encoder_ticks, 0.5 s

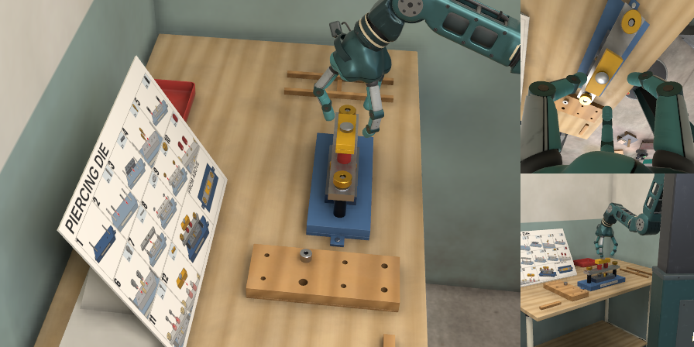R joints -21 17 89 9 -68 166, 506 183 975, 0 0 -100, -82 -57 0, 70, tips 0 -43 153, 37 22 153, -37 22 153. Torso joints 845. Base. Camera -131 1168 1849, 49 -57 -66, -75 -66 0
1808,2245,3065,2154,1275,3938,70,0,-43,153,37,22,153,-37,22,153,845,0,0,2048

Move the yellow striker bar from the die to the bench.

1813,2238,2984,2165,1363,3916,70,0,-43,153,38,22,153,-38,22,153,845,0,0,2048
